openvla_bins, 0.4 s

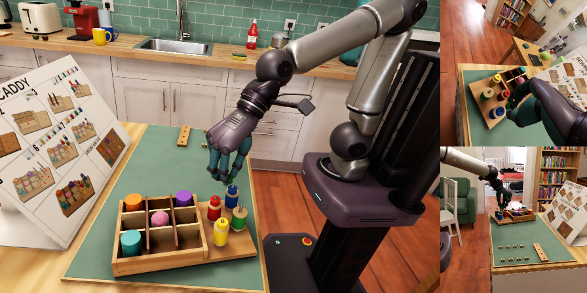R 17 61 548, -9 85 52, -73 30 -62, 12, tips 15 32 124, 24 61 125, 6 59 125, -10 43 56, -22 42 51. Base. Camera 1310, 10 -85 -52

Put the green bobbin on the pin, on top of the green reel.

141 151 107 129 129 128 0 128 128 128 128 128 128 128 128 128 128 128 128 128 128 128 128 128 128
